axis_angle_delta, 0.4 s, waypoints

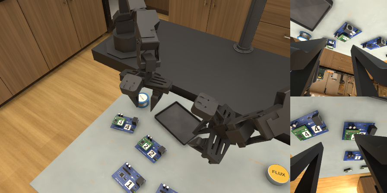R 398 -127 116, 25 6 -97, -18 98 2, 46. L 416 49 115, 4 -65 -76, 99 13 -6, 37. Camera 745 149 640, -54 -42 -73, -58 82 -4

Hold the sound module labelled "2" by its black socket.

done
